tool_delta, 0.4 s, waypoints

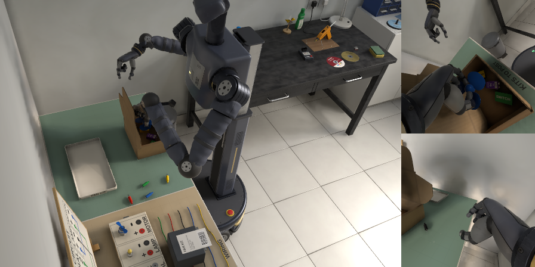R -289 1225 1570, -6 81 -58, -86 -34 -39, 24, tips 15 20 124, 15 74 125, 6 43 74, -10 40 66, -22 39 60. L -160 1247 1267, -11 99 -12, 30 -9 -95, 9, tips 17 -29 107, 18 -62 108, 7 -44 64, -10 -42 58, -22 -41 52. Base. Camera 1366, 6 71 70, 100 -8 0

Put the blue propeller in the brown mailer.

R500500500500500500500t500500500i500499500m500500500r500500500l500500500 L505496537500500500491t500497498i501505498m500500500r500500500l500500500 B500500500
